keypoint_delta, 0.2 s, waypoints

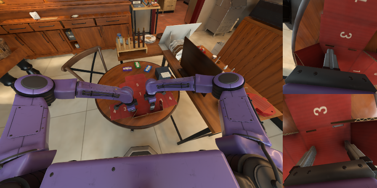R 64 645 369, 0 100 0, 26 0 -97, 93. L -58 635 306, 13 99 3, -26 0 97, 0. Base. Head -4 55. Camera 660, 0 82 58, 100 0 0

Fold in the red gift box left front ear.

R500510500499500504502500495 L465499499500500500500500500 B500500500 E500500
